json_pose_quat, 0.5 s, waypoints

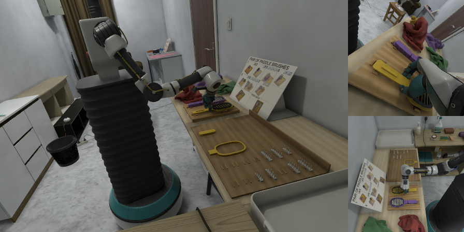R 473 -246 42, 7 -2 -100, 19 98 0, 24, tips 14 26 125, 23 65 126, 6 66 125, -10 43 56, -22 42 51. Base. Camera -50 -1197 525, 27 86 -42, 92 -36 -14
{"arm": {"position": [0.473, -0.246, 0.042], "rotation": [0.035, 0.094, 0.995, -0.005], "gripper": 0.024, "thumb": [0.014, 0.026, 0.125], "index": [0.023, 0.065, 0.126], "middle": [0.006, 0.066, 0.125], "ring": [-0.010, 0.043, 0.056], "little": [-0.022, 0.042, 0.051]}, "base": [0.000, 0.000, 0.000]}

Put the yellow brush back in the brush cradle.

{"arm": {"position": [0.474, -0.246, 0.036], "rotation": [0.028, 0.093, 0.995, -0.005], "gripper": 0.010, "thumb": [0.016, 0.038, 0.122], "index": [0.022, 0.059, 0.124], "middle": [0.006, 0.060, 0.123]}}
